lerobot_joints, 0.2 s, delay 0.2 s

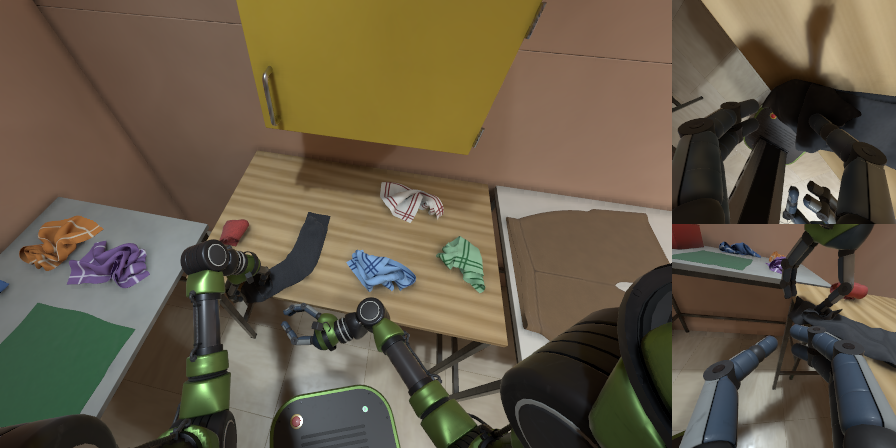R joints -18 -17 95 72 -80 -13, 367 80 800, 48 85 -21, 87 -42 26, 14, tips 0 -16 145, 12 15 147, -12 15 147. L joints 1 -1 109 30 -91 122, 470 185 805, -5 10 -99, 46 -88 -11, 55, tips 0 37 145, 12 -35 146, -12 -35 146. Torso joints 600. Base. Head -9 54. Camera 104 -11 1595, 57 -9 -81, -15 -99 0
{"right_j1.pos": -18.4, "right_j2.pos": -17.0, "right_j3.pos": 95.2, "right_j4.pos": 72.5, "right_j5.pos": -80.1, "right_j6.pos": -13.0, "right_grip.pos": 11, "right_thumb_x.pos": 0.0, "right_thumb_y.pos": -15.8, "right_thumb_z.pos": 145.4, "right_index_x.pos": 11.5, "right_index_y.pos": 15.1, "right_index_z.pos": 146.7, "right_middle_x.pos": -11.5, "right_middle_y.pos": 15.1, "right_middle_z.pos": 146.8, "left_j1.pos": 0.8, "left_j2.pos": -1.1, "left_j3.pos": 109.1, "left_j4.pos": 29.8, "left_j5.pos": -90.9, "left_j6.pos": 121.9, "left_grip.pos": 44, "left_thumb_x.pos": 0.0, "left_thumb_y.pos": 37.0, "left_thumb_z.pos": 145.4, "left_index_x.pos": 11.5, "left_index_y.pos": -35.1, "left_index_z.pos": 146.1, "left_middle_x.pos": -11.5, "left_middle_y.pos": -35.4, "left_middle_z.pos": 146.4, "t1.pos": 599.7, "forward.pos": 0.0, "left.pos": 0.0, "turn_left.pos": 0.0, "pan.pos": -8.7, "tilt.pos": 54.5}

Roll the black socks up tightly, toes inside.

{"right_j1.pos": -18.4, "right_j2.pos": -17.0, "right_j3.pos": 95.2, "right_j4.pos": 72.5, "right_j5.pos": -80.1, "right_j6.pos": -12.9, "right_grip.pos": 11, "right_thumb_x.pos": 0.0, "right_thumb_y.pos": -16.6, "right_thumb_z.pos": 146.0, "right_index_x.pos": 11.5, "right_index_y.pos": 15.2, "right_index_z.pos": 146.8, "right_middle_x.pos": -11.5, "right_middle_y.pos": 14.6, "right_middle_z.pos": 146.9, "left_j1.pos": 2.1, "left_j2.pos": -2.5, "left_j3.pos": 110.0, "left_j4.pos": 30.0, "left_j5.pos": -91.3, "left_j6.pos": 120.7, "left_grip.pos": 44, "left_thumb_x.pos": 0.0, "left_thumb_y.pos": 37.0, "left_thumb_z.pos": 145.4, "left_index_x.pos": 11.5, "left_index_y.pos": -35.5, "left_index_z.pos": 146.2, "left_middle_x.pos": -11.5, "left_middle_y.pos": -35.3, "left_middle_z.pos": 146.1, "t1.pos": 599.6, "forward.pos": 0.2, "left.pos": 0.0, "turn_left.pos": 0.0, "pan.pos": -8.7, "tilt.pos": 54.4}
